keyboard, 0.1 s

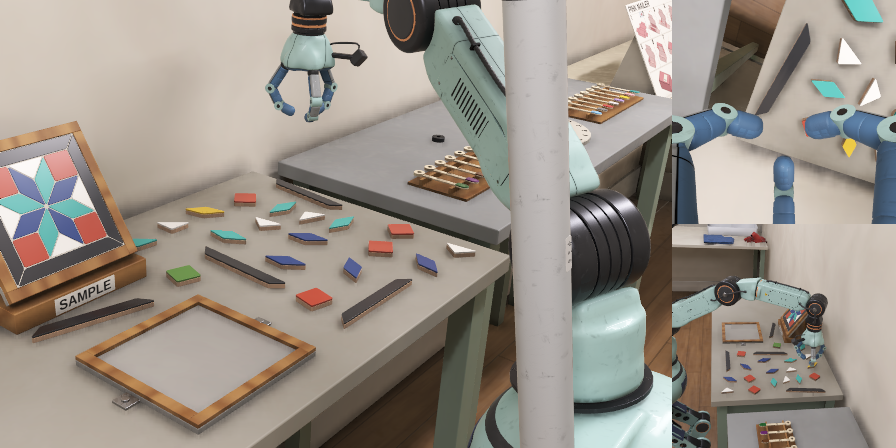R -33 443 1459, -1 100 0, -68 0 -73, 38, tips 0 -27 133, 23 13 132, -23 13 132. Base. Camera 597, 2 40 91, 100 -5 0

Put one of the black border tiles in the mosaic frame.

> f9
